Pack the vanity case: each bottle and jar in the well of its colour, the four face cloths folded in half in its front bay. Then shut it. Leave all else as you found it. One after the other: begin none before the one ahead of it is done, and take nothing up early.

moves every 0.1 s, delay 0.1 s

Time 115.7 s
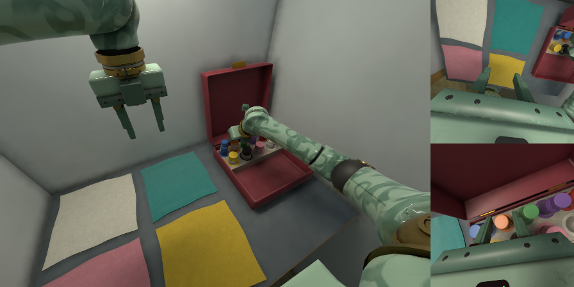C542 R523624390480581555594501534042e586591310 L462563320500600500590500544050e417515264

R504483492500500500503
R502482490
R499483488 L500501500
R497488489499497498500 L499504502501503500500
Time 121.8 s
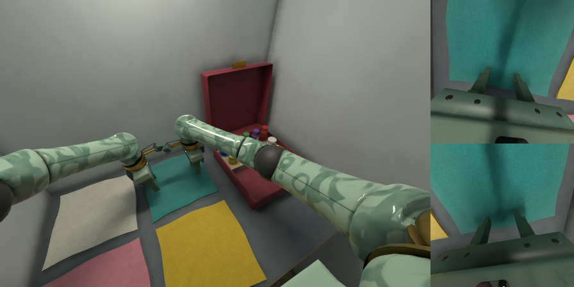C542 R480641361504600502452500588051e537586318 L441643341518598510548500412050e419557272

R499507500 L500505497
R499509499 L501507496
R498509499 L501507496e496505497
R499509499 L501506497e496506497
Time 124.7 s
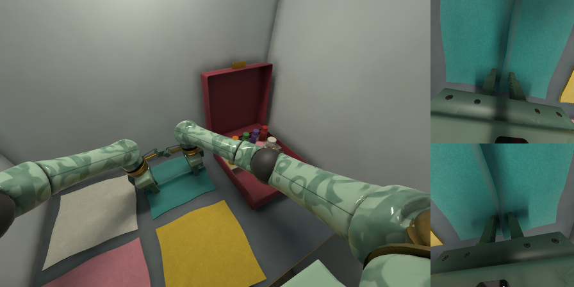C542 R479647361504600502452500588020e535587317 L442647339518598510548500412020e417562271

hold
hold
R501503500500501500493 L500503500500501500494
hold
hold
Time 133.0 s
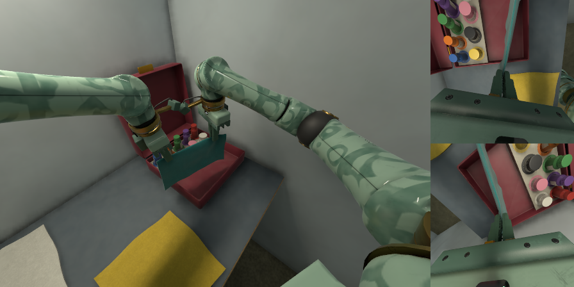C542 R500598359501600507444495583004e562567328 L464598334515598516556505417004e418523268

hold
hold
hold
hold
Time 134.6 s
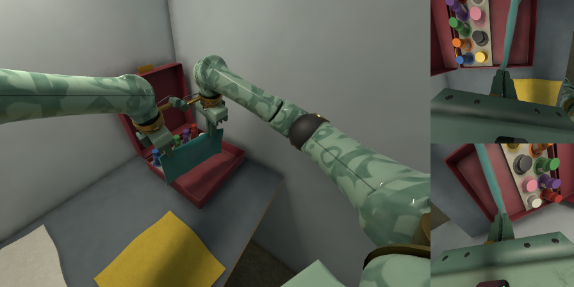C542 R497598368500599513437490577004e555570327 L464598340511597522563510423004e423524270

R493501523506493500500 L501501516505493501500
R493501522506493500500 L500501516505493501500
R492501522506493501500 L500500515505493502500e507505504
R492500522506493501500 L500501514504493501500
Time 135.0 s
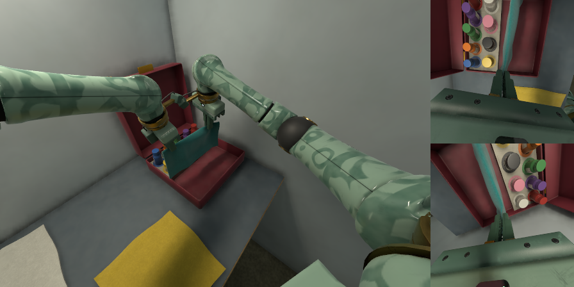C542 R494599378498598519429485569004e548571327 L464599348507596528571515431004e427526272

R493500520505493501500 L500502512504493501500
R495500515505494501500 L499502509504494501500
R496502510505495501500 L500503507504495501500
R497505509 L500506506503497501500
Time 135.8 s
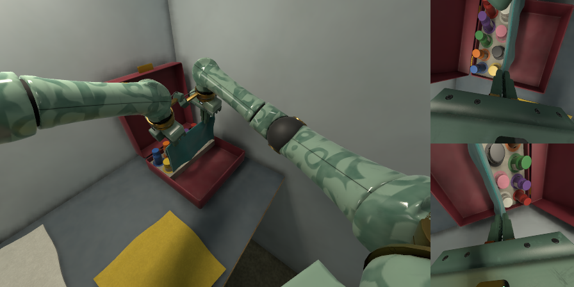C542 R490603389494596527422479559004e544571326 L464603355501593536578522441004e431532274

R500514500501500502500e502511497 L500514500501500501500e501507502
R500512500501500502500 L500512500501500501500
R500511499 L500511499501500501500
hold
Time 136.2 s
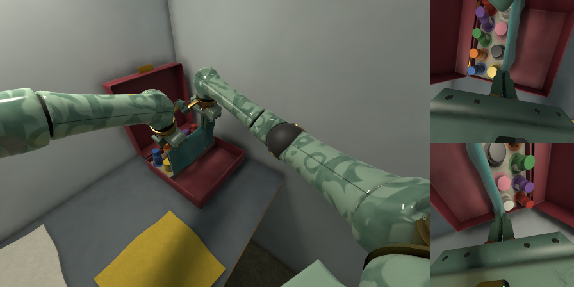C542 R490608389492596528423476559004e545575325 L464608355500593537577523441004e431535275

R500502499
hold
R500501500 L500501500
hold
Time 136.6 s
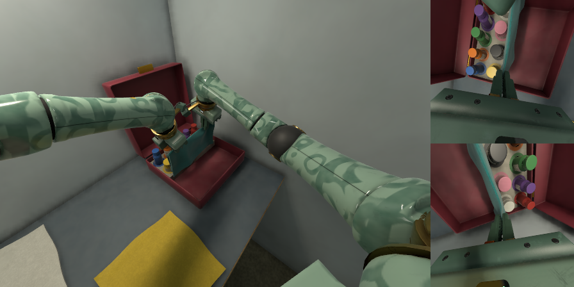C542 R490609389492596528423476559004e545576325 L464609355500593537577524441004e431535275

hold
hold
hold
hold
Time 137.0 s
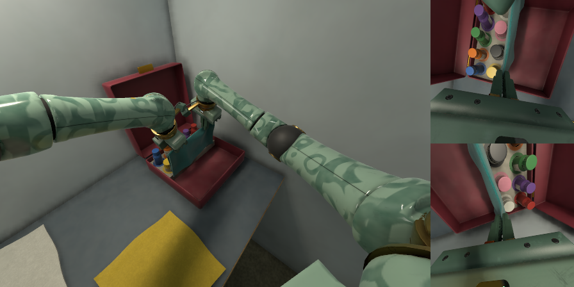C542 R490609389492596528423476559004e545576325 L464609355500593537577524441004e431535275

hold
hold
hold
hold
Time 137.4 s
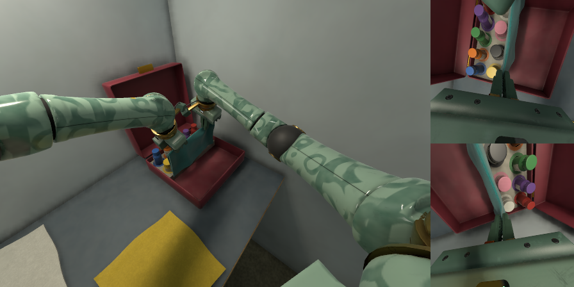C542 R490609389492596528423476559004e545576325 L464609355500593537577524441004e431535275

hold
hold
hold
R501505498 L501504498
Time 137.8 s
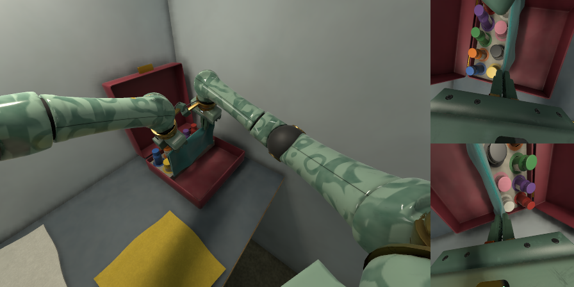C542 R490609389492596528423476559004e545576325 L464609355500593537577524441004e431535275

R503509498 L502509497
R504512497 L504512497e499508501
R504513497 L504513497e498511501
R505513496 L504513496
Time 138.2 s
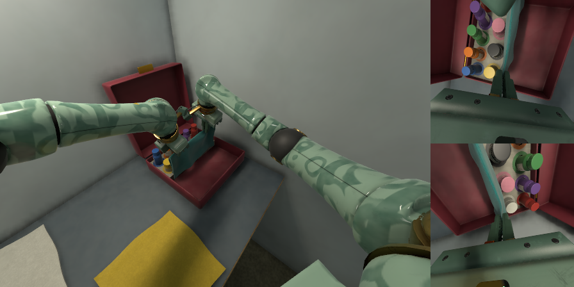C542 R492615388492596528423476559004e547579324 L465615354500593537577524441004e431539275

R506513495 L506513495
R507511494501500501500 L508512493501499501500
R508510493 L508510493e501504501
R509509493 L509508493501500501500e499507501
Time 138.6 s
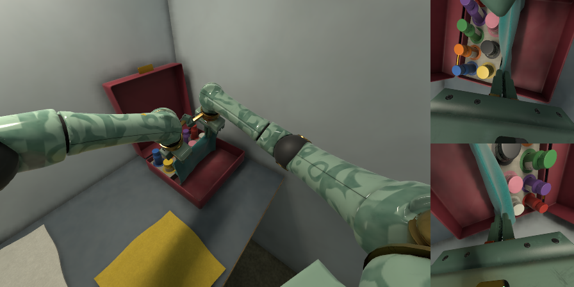C542 R495619385491595529423475559004e551583322 L469619352499593538577525442004e431541276

R509509493 L509509493
R510509493501500501500 L509509493
R509510492 L509510492e502504501
R509511492 L509511492e500509501
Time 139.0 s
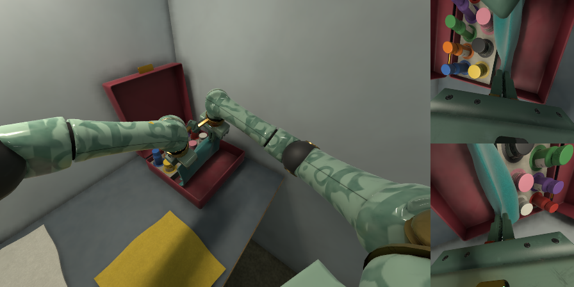C542 R498622383490595530423474559004e557586321 L472622349499592538577525441004e432543276

R508511493 L508511493e501508501
R509512493 L508511493e503505501
R509511493 L509512493501500501500
R509512493 L509512493
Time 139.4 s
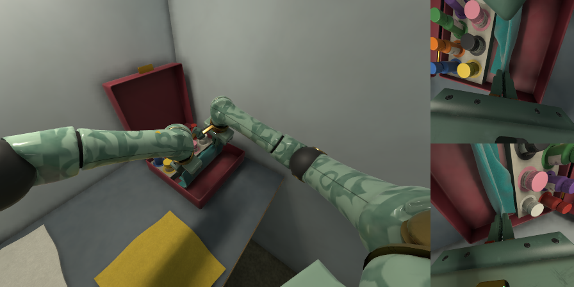C542 R502627380490595530423474558004e562589319 L476627346498592538577526441004e433547277

R508513493 L508512493500500500500e502508501
R507512494499499500500 L508512493e499513500
R508512494 L508512493e500512500
R508512494500500499500 L507512494500499500500e503508500
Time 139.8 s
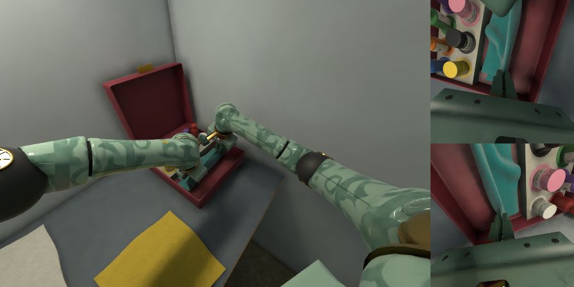C542 R506632377490595528423475558004e566592316 L480632343498592538577525441004e434551277

R508513493500500499500 L508513494500500499500e504506500
R507512494 L507512494500500499500
R507512495 L506511494
R506511495499500499500 L506510495499500499500
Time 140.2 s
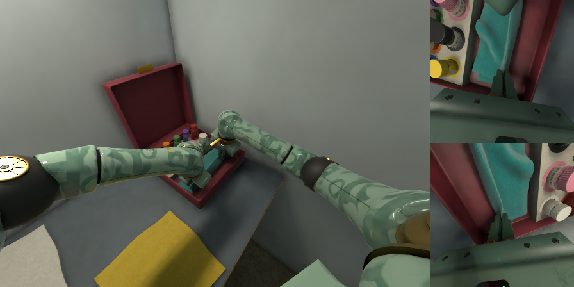C542 R509637375492596528423476559004e570594314 L483637341499593538577524441004e435554277

R505510496 L506510496e500510499
R505510496499500499500 L505510496499500499500e499512499
R505510496 L504510496e500511499
R505509496500500499500 L504509496500500499500
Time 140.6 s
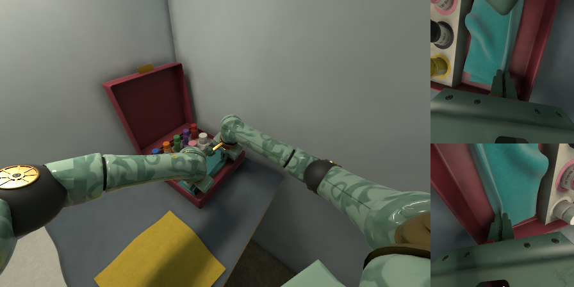C542 R511641373493596527422478559004e571595313 L485641339501593536577522441004e436559276

R504508496500500499500 L504508496
L502505498499499499500
hold
R501501500 L500502500500500500500
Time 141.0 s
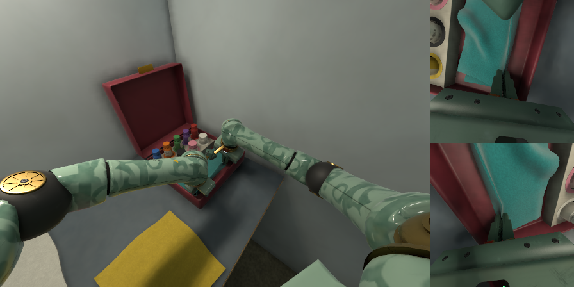C542 R512643372494596527422479559004e572596312 L486643338502594535578520441004e436561276

hold
L501501499
R500501500500500499516 L501501499500500500516
hold
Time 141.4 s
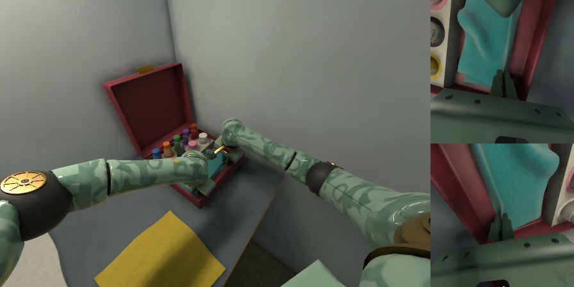C542 R512643372494596526422479559016e572596313 L486643338502594535578521441013e436561276

hold
hold
R500500499 L500500500
R500496499 L499496500
R500492500499500500503 L499491500500500499503
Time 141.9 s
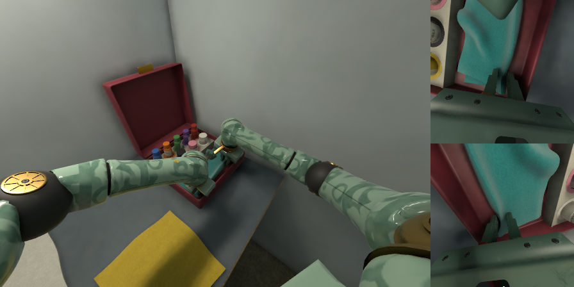C542 R512642372495596526422479559020e572595313 L486643338502594535578521441020e436560276

R500487500 L500487499
R500485499 L500485498499500499500
R499484498500500499500 L499485498
R497484496499500499508 L498484497499500500508
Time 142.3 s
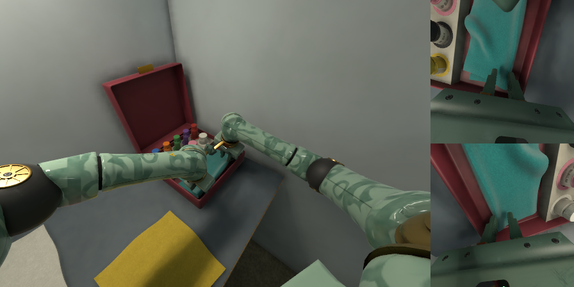C542 R512636372495596526422480559023e572593314 L486636338503594535578519441023e433556276

R496483494496499499500 L496483493497500499500
R495480492494499499506 L495481491495500498506
R494479489493499499500 L494479489494499498500
R494477488493499499506 L494477489494499499506
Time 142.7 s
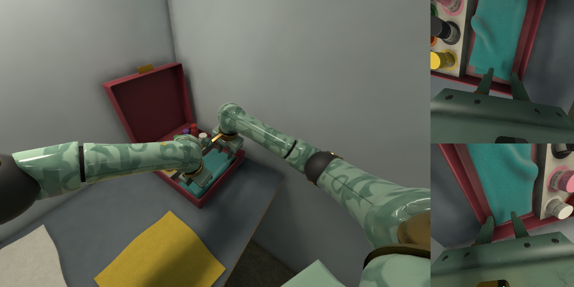C542 R510627369496598519421486560037e570589318 L484627335505596529579514440037e429550276

R494477488493500499500 L494477488494500499500
R494480490494500499500 L495479489495500499500
R495485492495500499500 L495485492496500499500
R497490494496500499500 L497490494497500499500
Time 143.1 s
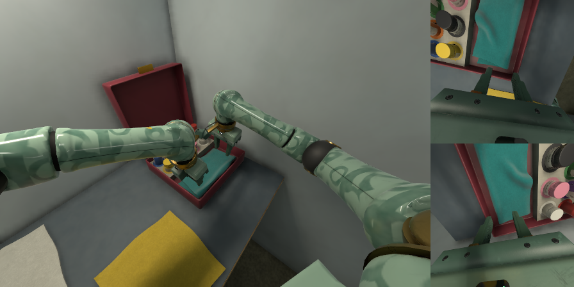C542 R507618364497599510421492560043e568583321 L481618330507597522579508440043e424544275

R499495497 L498495497
R500499499499500500503 L500499499499500500503
hold
hold
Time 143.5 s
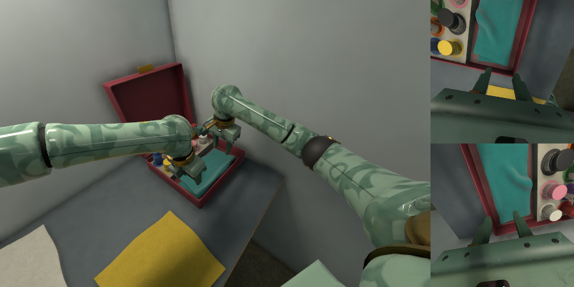C542 R507617364498600508421493561046e567582322 L481617330507598521579507439046e424544274

hold
hold
Le503490500
L500501499e507480500
Le511475500
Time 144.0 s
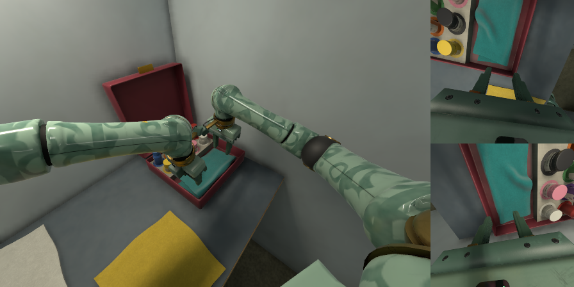C542 R507617364498600508421493561046e567582322 L481617330507598521579507439046e425540274

Le513476500
hold
L499501500e503492499
Le501495499
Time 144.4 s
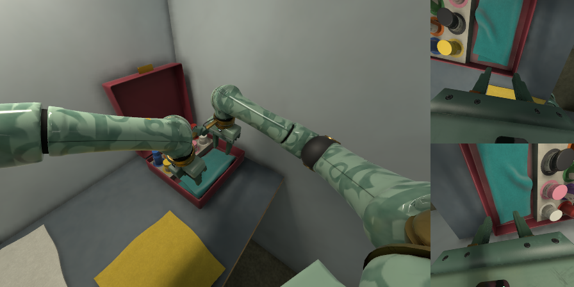C542 R507617364498600508421493561046e567582322 L481617330507598521579507439046e429533274

hold
hold
R498501495 L498501495
R496502490 L495503490
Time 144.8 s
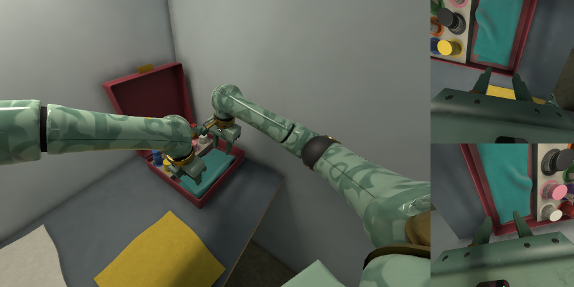C542 R507616363498600508421493561046e567582322 L481617329507598521579507439046e428532274

R493504484501500499500 L492504485500500499500
R490505479501500498500 L489505480
R486507472500501498500e495504498 L485506473499501499500
R483508466500501498500 L482508468
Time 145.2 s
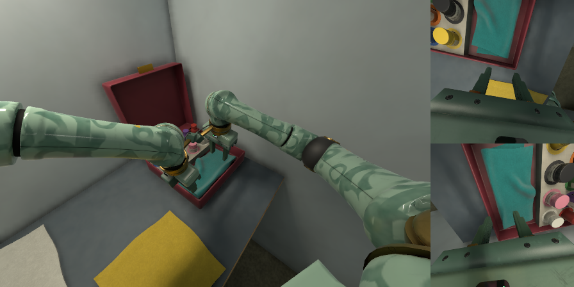C542 R502618354500600509421494561046e567583321 L476619320509598520579506439046e422530271

R482509462500501498500 L480508464499501499500
R482508461500501498503 L479509462499502499503
R481508460500501498500 L479509462499502499500
R481509460500501498500 L478510462499501499500
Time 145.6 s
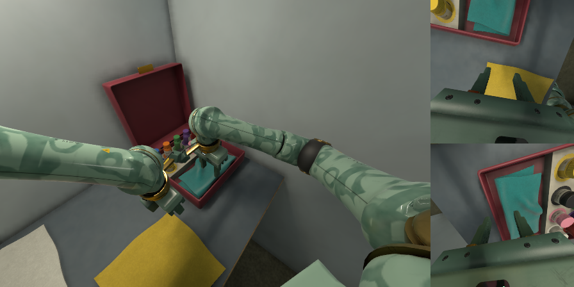C542 R494622338503599510422496562049e562584322 L467622305511597519578504437049e410527265

R480509460500501498500e479502501 L479510461499501499500
R481509460500501497500e477502500 L479509461499501498500
R482509461500502497500 L480509462498501498500e470505480
R483509463500502498500 L481510463e468515478
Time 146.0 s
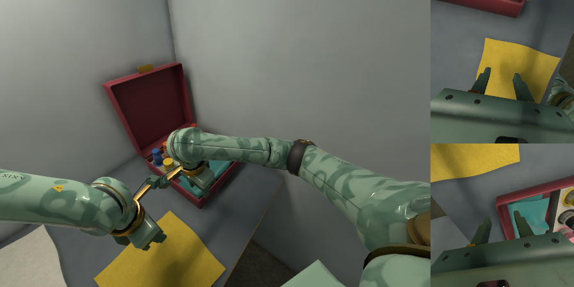C542 R486625320507599511423499564049e553585322 L458625288514597518577501436049e398527257

R485511466500501498500 L484512466499501499500e469521478
R488512468 L487512469e473525478
R491515470 L489515471e477526480
R492515471 L491516473e479529479
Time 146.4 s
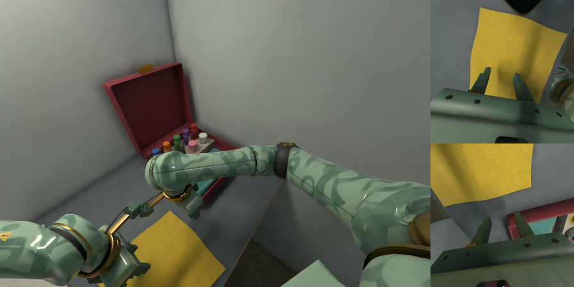C542 R480631306509599511424500565049e544587319 L452631274515597517576500435049e386538248

R494518471 L494519472e482532480
R495518473 L495519472e484534478
R496518475 L496518475e486533477
R496515478 L497515479e489528478
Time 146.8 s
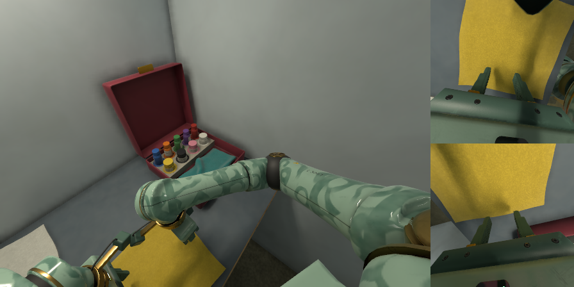C542 R478638295509599511424500565049e540593315 L450638262515597517576500435049e379553238

R497511485 L497511485e494517484
R499508491 L498508490
R500505495 L500505495
R500503497 L500503497
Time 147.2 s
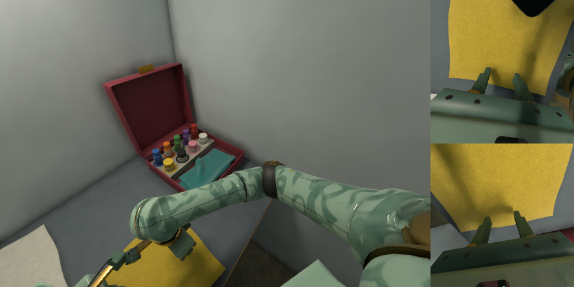C542 R477642290509599511424500565049e538596312 L449642258515597517576500435049e377559233

hold
hold
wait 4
L500502501
hold
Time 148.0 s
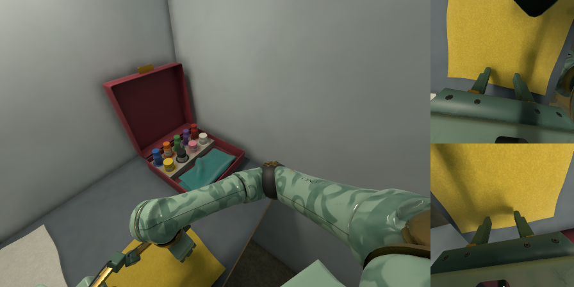C542 R477642290509599511424500565049e538596312 L449642258515597517576500435049e377559233

L501501500
hold
hold
R500505500 L500504500
R500509500 L501507500
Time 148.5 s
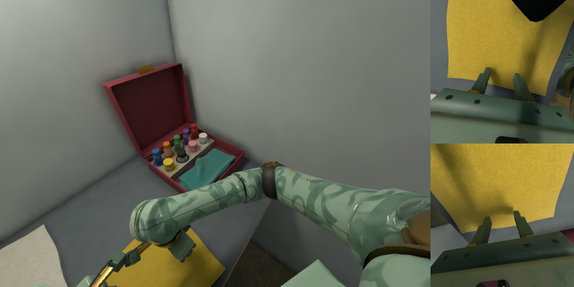C542 R477642290509599511424500565049e538596312 L449642258515597517576500435049e377560233

R500510501 L501508500
R499509501 L501508500
R499509500 L501508500
R500508499 L501507500
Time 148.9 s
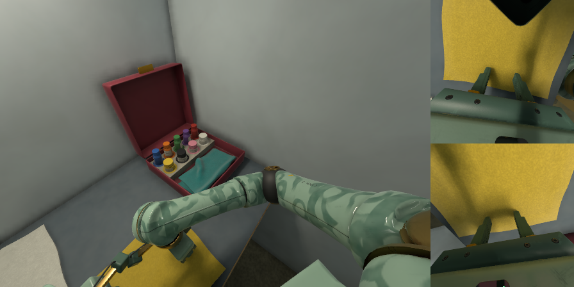C542 R477646290509599511424500565049e539599310 L449646258515597517576500435049e378562234

R500506500 L500506500
R500506500 L500506500e499506496
Le499506496
hold
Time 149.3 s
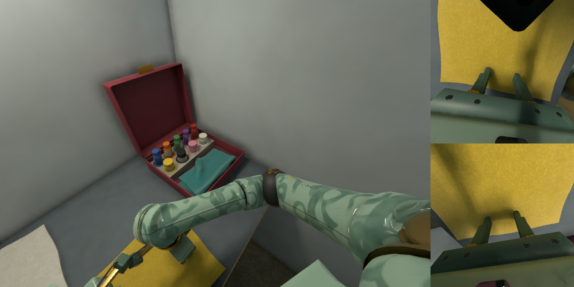C542 R476647290509599511424500565049e539599310 L449647258515597517576500435049e377564233

hold
hold
R500504500500500500495 L500503500500500500495
R500503500
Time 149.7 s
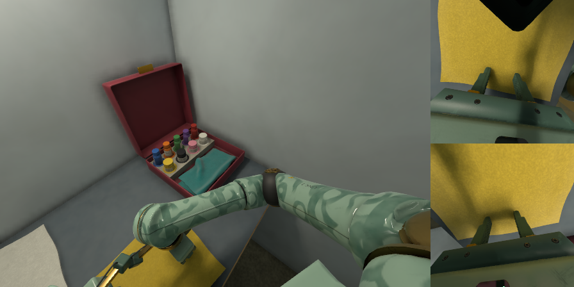C542 R477647290509599511424500565045e539599310 L449647258515597517576500435046e377564233

R501503500500500500493 L500503500500500500493
hold
L500503500500500500497
hold
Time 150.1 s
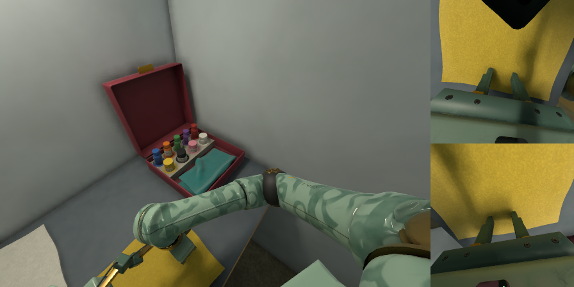C542 R477647290509599511424500565038e539599310 L449647258515597517576500435037e378564233

hold
R500503500500500500493 L500503500500500500495
hold
R500503500500500500494 L500503500500500500493
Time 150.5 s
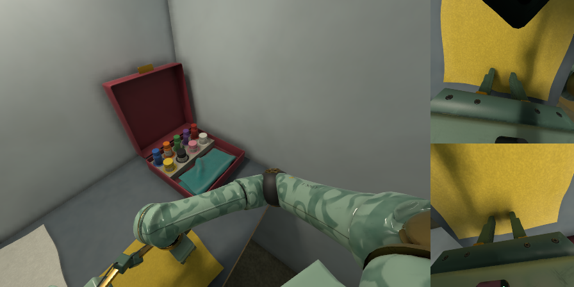C542 R477647290509599511424500565032e539599310 L449647258515597517576500435032e377564233

hold
R501503500500500500493 L500503500500500500494
hold
hold
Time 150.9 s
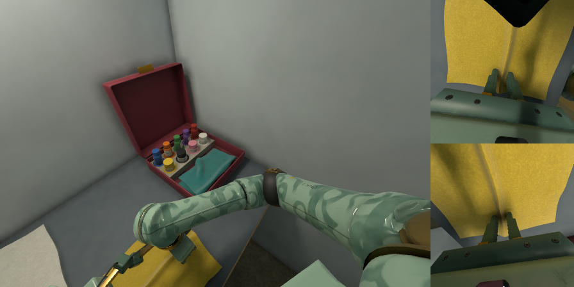C542 R477647290509599510424500565020e539600310 L449647258515597517576500435020e378564233

R501503500500500499494 L500503500500500500493
hold
hold
R500503501500500500494 L500503500500500500494
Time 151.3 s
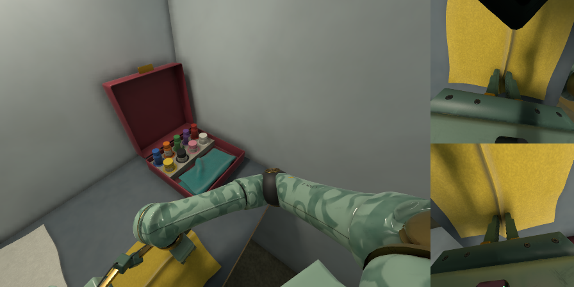C542 R477647290509599510424500565014e539599310 L449647258515597517576500435014e378564233

hold
R501503500500501500497
hold
R500503500500500500504
